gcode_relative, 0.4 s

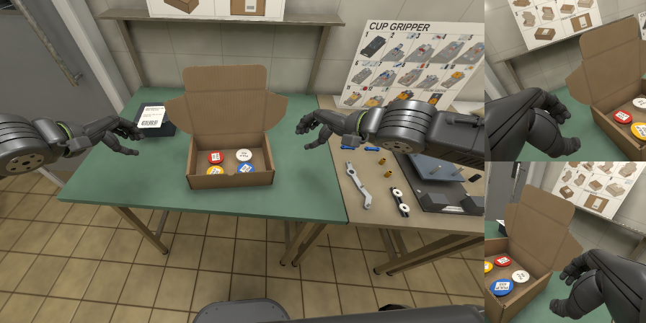R 475 -184 1012, 17 40 -90, 93 23 28, 31, tips 13 18 105, 18 61 106, 4 61 105, -11 62 102, -23 64 92. L 478 219 1018, 17 -44 -88, -97 7 -22, 30, tips 12 -18 105, 18 -61 106, 3 -61 105, -11 -62 103, -23 -64 92. Base. Camera 129 -6 1358, 63 -5 -77, -7 -100 0

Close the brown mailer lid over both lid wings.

T1 G91 G1 X34.9 Y-9.5 Z3.6 A8.7 B2.5 C-13.1 S30.8
T2 G91 G1 X43.6 Y-10.6 Z8.6 A-8.1 B1.1 C12.2 S30.5
